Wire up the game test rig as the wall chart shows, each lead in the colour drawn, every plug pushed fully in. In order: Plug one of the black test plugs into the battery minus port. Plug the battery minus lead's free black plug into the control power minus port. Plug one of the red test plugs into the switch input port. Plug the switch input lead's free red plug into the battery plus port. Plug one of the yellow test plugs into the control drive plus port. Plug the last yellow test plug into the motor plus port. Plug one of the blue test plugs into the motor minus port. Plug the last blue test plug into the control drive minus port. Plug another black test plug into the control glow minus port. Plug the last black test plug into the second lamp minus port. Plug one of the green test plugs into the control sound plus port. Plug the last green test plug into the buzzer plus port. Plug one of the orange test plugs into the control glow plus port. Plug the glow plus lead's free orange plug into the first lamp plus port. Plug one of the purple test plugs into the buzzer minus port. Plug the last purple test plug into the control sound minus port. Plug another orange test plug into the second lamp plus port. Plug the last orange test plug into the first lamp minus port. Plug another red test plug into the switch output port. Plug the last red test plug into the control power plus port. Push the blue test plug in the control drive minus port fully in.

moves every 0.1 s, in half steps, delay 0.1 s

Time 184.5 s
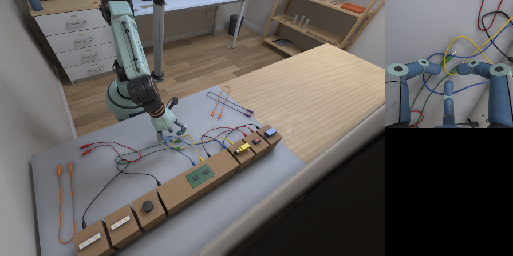C550 R491645360530595504544489411030t500477632i520512632m480511633e438555432

R525520500503540535500
R519524501501536531500
R512528500498524522500
R506528499499512510500
R502528499
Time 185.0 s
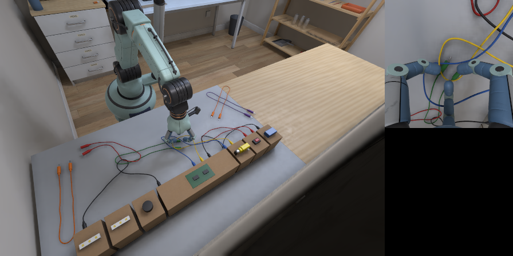C550 R496651360501600500514500401031t500476632i520512632m480511633e446560426

R500528500
R501524502
R500518500
R500512500t500500501
R500510500
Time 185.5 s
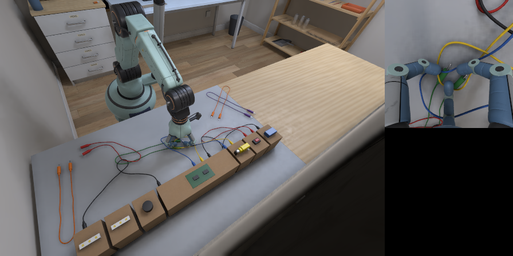C550 R496657360500600500512500401030t500477631i520511632m480511632e448562424

Rm499501500
Rt500498502i501501501
Ri501501502m499502501
hold
Rt500497503i501502502
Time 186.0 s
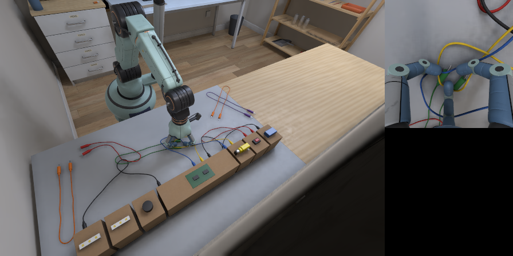C550 R496657360500600500512500401029t500478631i520511632m480511632e448562424

Rm498502501
hold
Rt500503502i496498501m503499501
R502504499t500504501m504498501
Ri496498500
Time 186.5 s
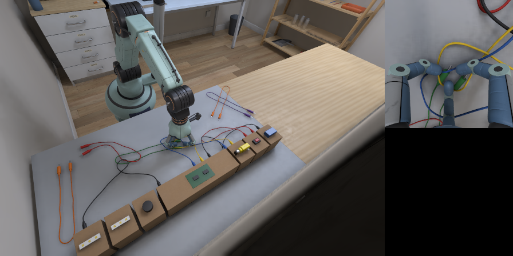C550 R496657360500600500512500401027t500479632i519511633m481511633e448562424

R499504498t500498500i495497500m505497500
Ri499499499m505497499
Rt500498500m505497499
Rm505497500
hold
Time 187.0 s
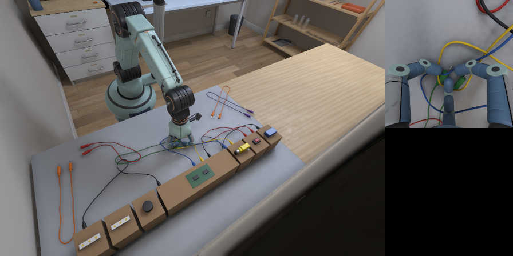C550 R496657360500600500512500401021t500479632i517509633m488507632e448562424

Rm504497500
Rt500502500i498499499m502499498
Rt500504499i495498498m504498497
Rt500504499i494497498m504498497
Rt500504499
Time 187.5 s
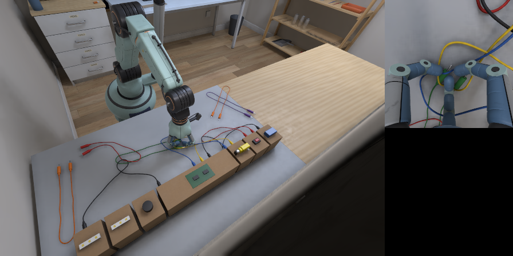C550 R496657360500600500512500401016t500480632i515509632m492505632e448562424

hold
Rt500504499m502497498
Ri497498498m502497498
hold
R500496500t500504499m503496498
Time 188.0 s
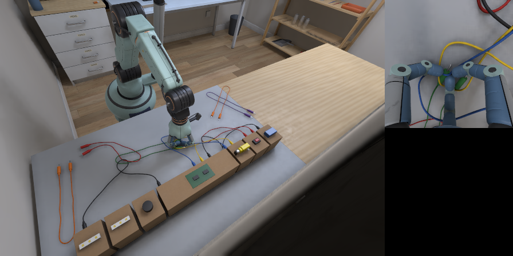C550 R496657360500600500512500401012t500481632i512507631m494506631e448562424

R505490504
R514488517
R523488529
R525492532t500504499i498499500
R526498531
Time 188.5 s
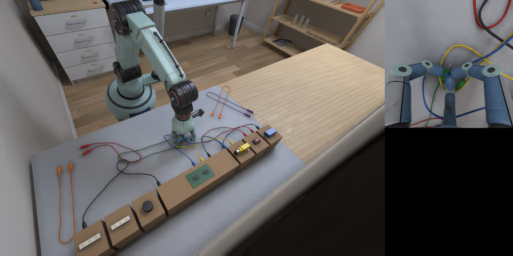C550 R500655364500600500512500401010t500482632i510506630m495506632e448561426

R527500533t500504498m503495498
R526500534t500505498
R526500534i499499499
R526502531m503495497
R526506531i498498499
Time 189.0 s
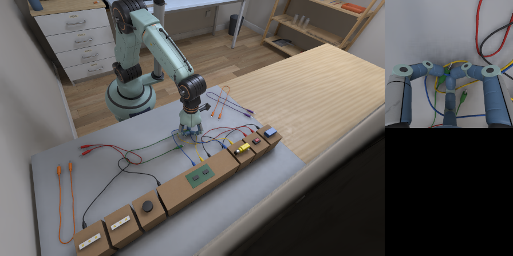C550 R507655373500600500513500401009t500483633i510506631m496507632e449560429

R522510527i499499500m502495498
R511510515
R503508505t500503499m501495498
hold
hold
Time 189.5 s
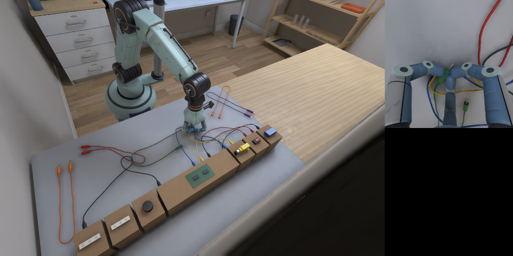C550 R510657377500600500512500401008t500483633i510506631m496506633e450560430

Rt500504498
Ri498499499m502495497
Rt500505498i497498499
Rt500505498i497498498m503495497
hold
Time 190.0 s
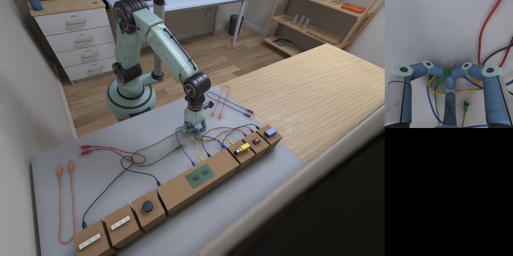C550 R510657377500600500512500401008t500483633i510506632m496506632e450560430

hold
hold
Rt500502498i500500499m498498498
Rt500497500i506503501m490503500
Rt500494500i509505501m484506500
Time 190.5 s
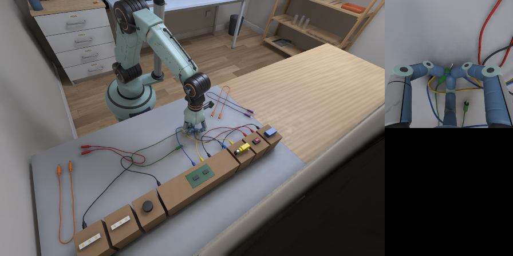C550 R510657377500600500512500401009t500483632i511507631m496506632e450560430

Rt500493501i510505502m484506501
Ri506503501m489504501
Rt500498500m496501501
hold
hold
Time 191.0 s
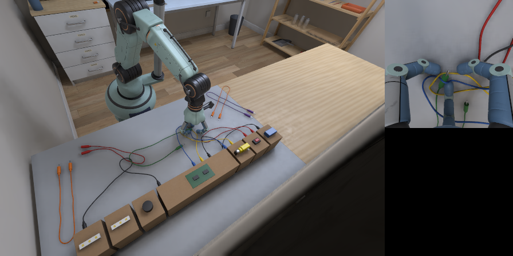C550 R510657377500600500512500401032t500476633i520512633m479512633e450560430

hold
R500498500
hold
R500494500
R500486500
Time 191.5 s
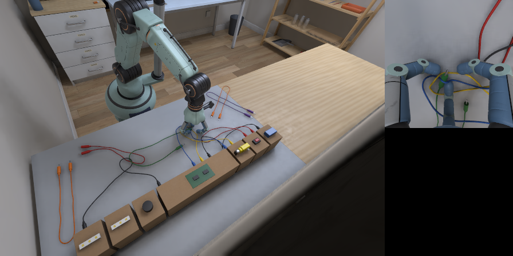C550 R510657377500600500512500401032t500476633i521512633m479512633e450560430

R497478499499498498500
R488478500498486488500
R477482499496474477500
R469482499495468471500
R470482500497466470500
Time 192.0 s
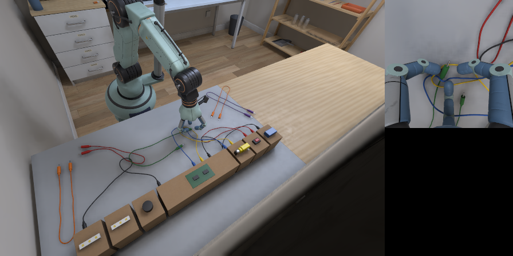C550 R507651377515599499528495404032t500476633i521512633m479512633e442555436

R472482499497464470500
R471482498495466471500
R471482498495466471500
R472484499497468474500
R482492501497480483500
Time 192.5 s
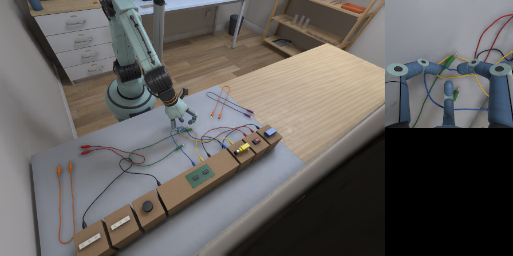C550 R500646377541591505553480418032t500476633i521512633m479512633e434551442

R496496500499492494500
R500500500
hold
hold
hold
R518494499501504506500
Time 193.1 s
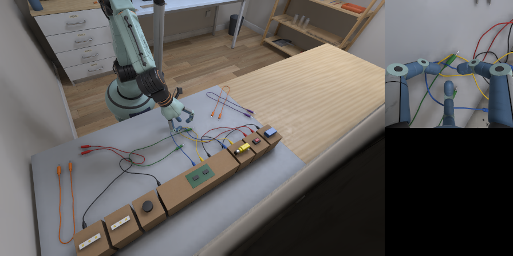C550 R499646377544590506555478419032t500476633i521512633m479512633e434551442

R533490498502510515500
R537498497503520530500
R536510498506530543500
R530520497501534547500
R521526497499532544500
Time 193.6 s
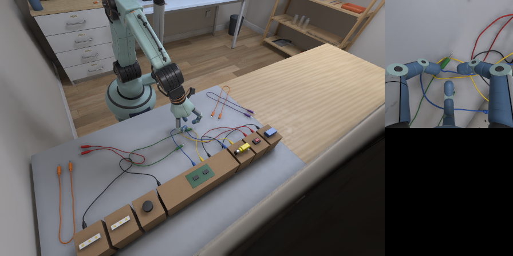C550 R506646377524597503547492412032t500476633i521512633m479512633e439554437

R513528499499524531500
R507530501497512515500
R501530502498504505500
R500530500
R499524498
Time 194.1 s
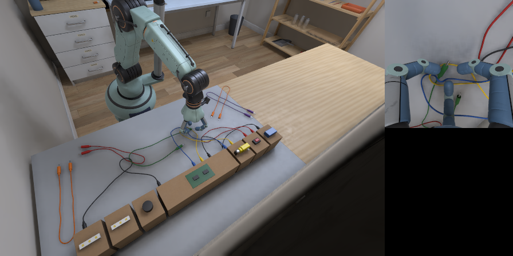C550 R508653376500600500532500405032t500476633i521512633m479512633e448559431

R500518500
R500510500
R500506500
hold
hold
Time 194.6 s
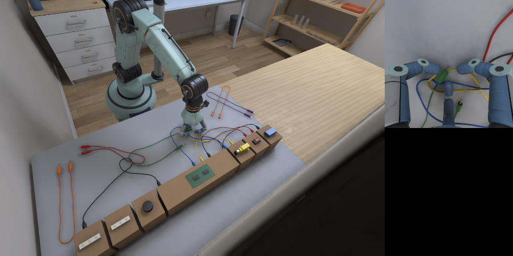C550 R508657376500600500531500405031t500476633i521512633m480511632e449560430

Rt500506500i495497500m504498501
hold
R501504502t500506500i495497500m502500501
Rt500504500i495497499m499501500
Rt500503500i495497499
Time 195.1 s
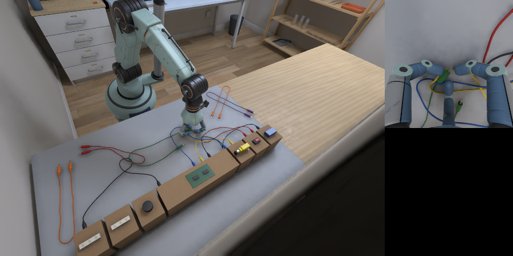C550 R508657376500600500531500405023t500482633i516509633m481511633e449560430

Rt500504500i495497499
Rt500504500i495497500
Rt500504500i495497500
Rt500499499i495497499
Rt500501498i498498498
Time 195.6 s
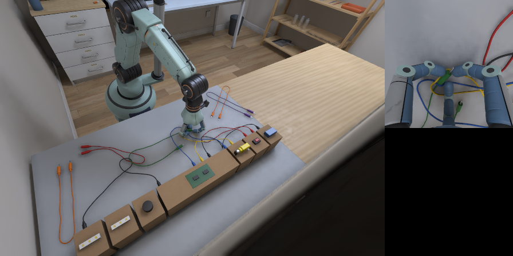C550 R508657376500600500531500405019t500485633i511507634m479512632e449560430

Rt500503498i496497497m504498499
R500504500t500505498i495496496m505497498
hold
Rm504498499
hold
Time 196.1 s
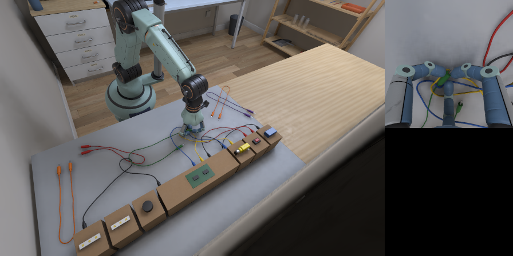C550 R508658376500600500531500405014t500486633i508507632m482510631e449560430

Rt500504498
hold
hold
hold
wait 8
R502498499
